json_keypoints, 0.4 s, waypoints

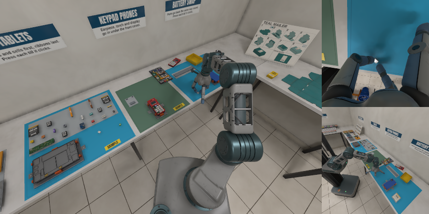R 678 -47 29, 0 0 -100, 10 -99 0, 14, tips 0 -17 157, 124 0 138, 0 16 158, -124 0 138. Base. Camera 13 171 692, 59 6 -81, 11 -99 0
{"arm": {"points": [677.7, -47.1, 148.5, 676.0, -30.2, 28.5, 679.5, -63.9, 28.5], "thumb": [0.0, -16.5, 157.4], "index": [124.2, 0.0, 138.0], "middle": [0.0, 16.4, 157.5], "ring": [-124.1, 0.0, 138.1]}, "base": [0.0, 0.0, 0.000]}

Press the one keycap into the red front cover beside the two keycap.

{"arm": {"points": [677.5, -47.4, 143.5, 676.0, -30.5, 23.5, 679.5, -64.1, 23.5], "thumb": [0.0, -16.6, 157.4], "index": [124.2, 0.0, 138.1], "middle": [0.0, 16.8, 157.6], "ring": [-124.1, 0.0, 138.3]}}
